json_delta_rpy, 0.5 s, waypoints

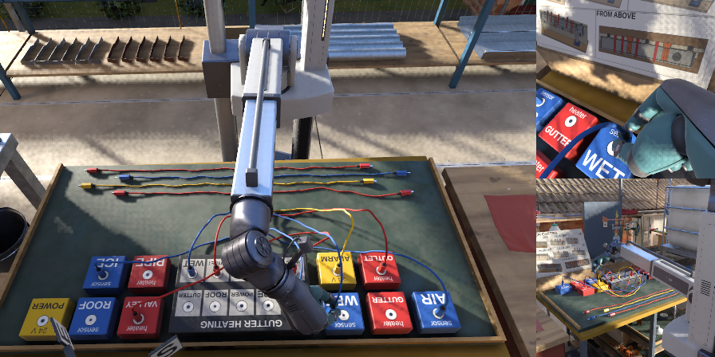R 859 81 114, -34 63 -70, 94 23 -25, 0, tips 16 45 121, 16 61 122, 7 33 70, -8 28 63, -17 31 56. Base. Camera 1138 -63 849, -64 4 -77, 6 100 0

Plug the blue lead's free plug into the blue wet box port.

{"arm": {"position": {"x": -5.4, "y": 18.5, "z": -4.3}, "rotation": {"roll": 1.0, "pitch": 1.4, "yaw": 0.0}, "thumb": {"thumb_x": 1.6, "thumb_y": 14.4, "thumb_z": -7.1}, "index": {"index_x": 1.4, "index_y": -10.0, "index_z": -2.4}, "middle": {"middle_x": 0.0, "middle_y": -0.5, "middle_z": -1.5}, "ring": {"ring_x": 0.5, "ring_y": 0.2, "ring_z": -0.4}, "little": {"little_x": 0.3, "little_y": 0.1, "little_z": 1.0}}, "base": {"forward": 0.1, "left": 0.0, "turn_left": 0.0}}
